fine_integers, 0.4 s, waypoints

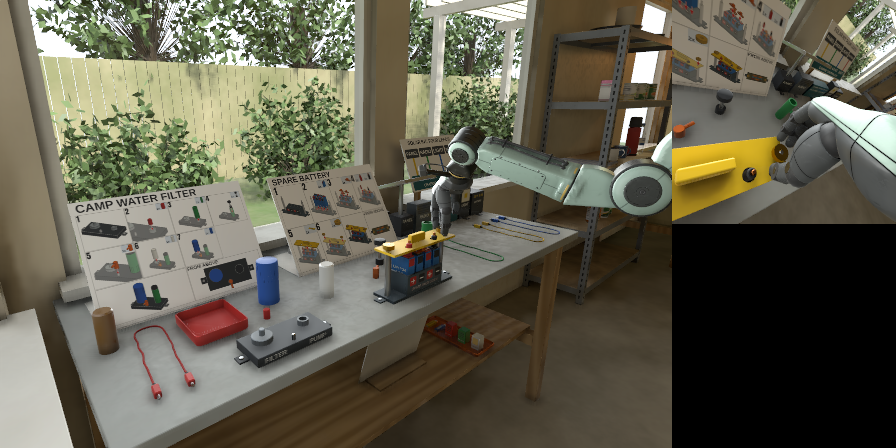R 738 -32 149, 0 -1 -100, 58 -82 0, 40, tips 19 27 149, 30 86 150, 8 86 150, -13 48 79. Base. Camera 304 1008 481, 59 -76 -28, -79 -61 -1
73824,-3186,14884,29888,9456,-111,3964,1934,2689,14898,3035,8561,15018,843,8565,14950,-1341,4839,7948,0,0,0

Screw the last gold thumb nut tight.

73865,-3204,14896,27925,14292,43,3971,1942,2690,14903,3036,8555,15020,845,8573,14952,-1342,4832,7949,4,0,0
